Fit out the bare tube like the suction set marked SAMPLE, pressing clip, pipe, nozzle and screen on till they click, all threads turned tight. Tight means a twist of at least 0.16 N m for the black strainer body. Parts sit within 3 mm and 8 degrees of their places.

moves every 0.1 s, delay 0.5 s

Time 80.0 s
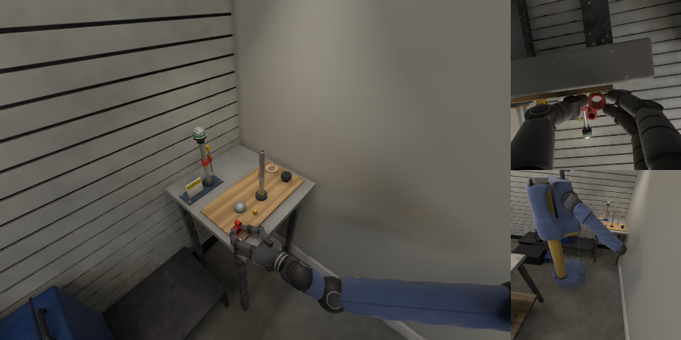C540 R485666358429519567430480431024t500475676i515521678m485523678e654633286 E511540

Rt500497500m500504500
R499498500t500491500i500507500m500509500
R499497500t500495500i500501500m500505500
Rt500489500i500508500m500511500
R499498499t500488500i500511501m500512500
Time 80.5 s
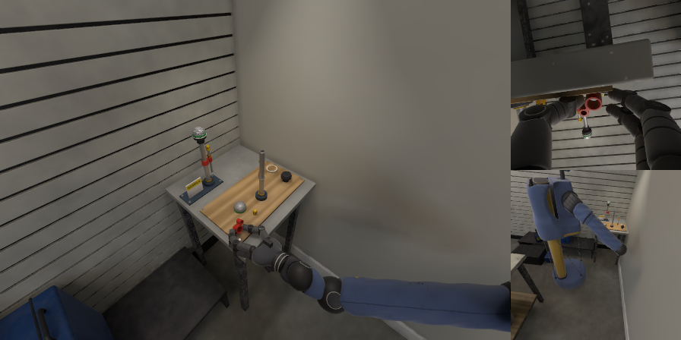C540 R485667358429519567430480431039t500468677i515532678m485530678e654633286 E511540

R499498499m500511500
Ri500506500
hold
hold
R499495500t500504500i500496500m500496500
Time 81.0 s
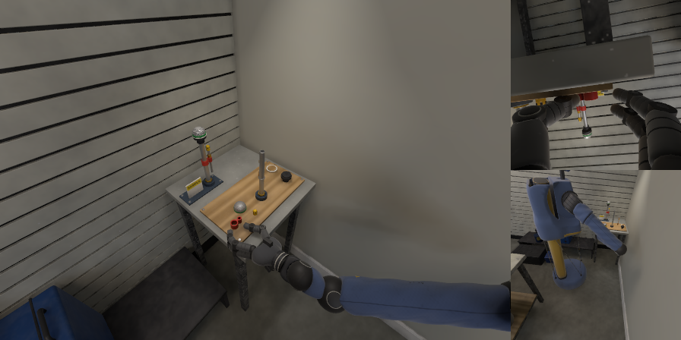C540 R485666358429519567430480431059t500458677i515540678m485540678e654633286 E511540

R499492500t500505500i500495500m500495500
R498490500498499497500t500505500i500495500m500495500
R498490500495498494500t500501500i500499500m500499500
R498488501492498490500t500506499i500496499m500496499
R498488502490497487500t500503500i500498500m500498500
R497488502490497486500t500508499i500494499m500494499e502454538
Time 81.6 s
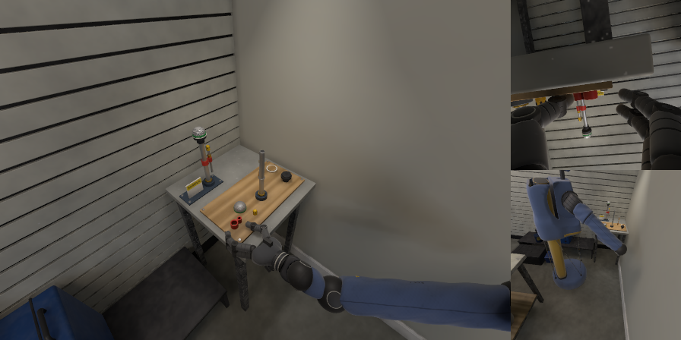C540 R485665358429519567430480431074t500451677i515548678m485548678e655632286 E511540

R498489502490497486500t500499500i500500501m500500501e498457536
R498489502489497486500e492459538
R498490503489497486500
R497491504490497486500
R497491504490497486500
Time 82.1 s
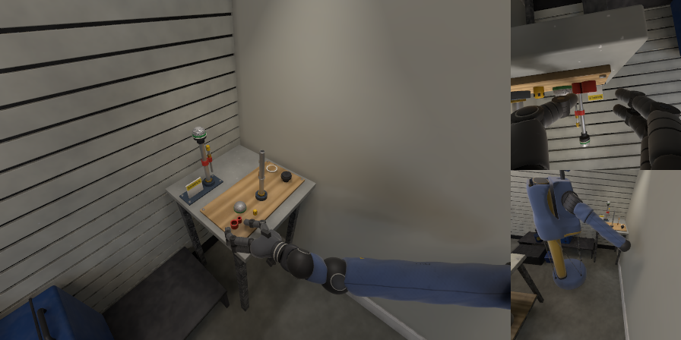C540 R485661358430534563430482431061t500458676i515542678m485542678e656621295 E511540

R497492504489497485500
R497492505488497484500
R496492506487497483500e453430549
R495492506486497482500e449431545
R495492508485496480500e445438540
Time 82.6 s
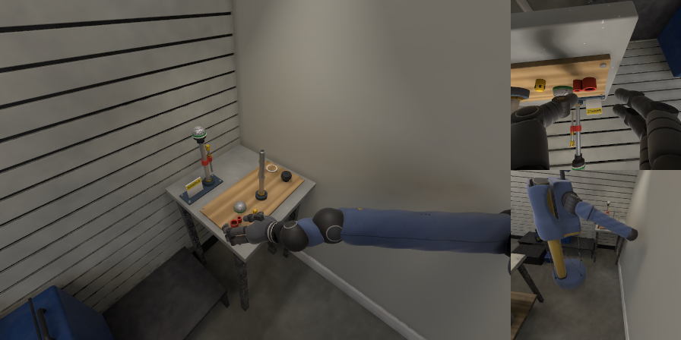C541 R484656360439561551430488430061t500458676i515542679m485542679e648593321 E511540

R495494508485496480500
R495495509486497480500
R494497509486497481500
R494498509487497482500e441461520
R494499508488497484500e444454515
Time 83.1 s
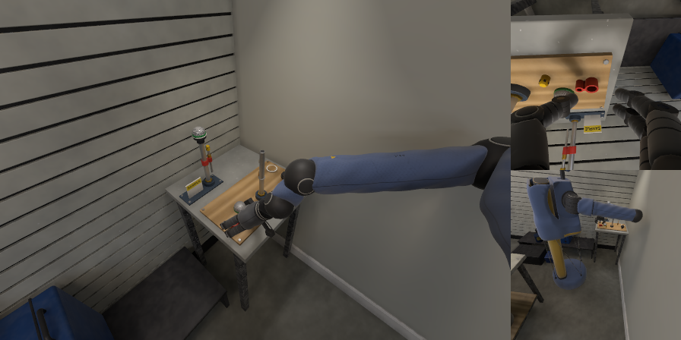C541 R484654362457584533431492428061t500458676i515542679m485542679e625561344 E511540

R494499507491498487500e449456510
R495500506493498490500e456465506
R497500505495499493500e468474503
R498501503497499495500e479482501
R499500501
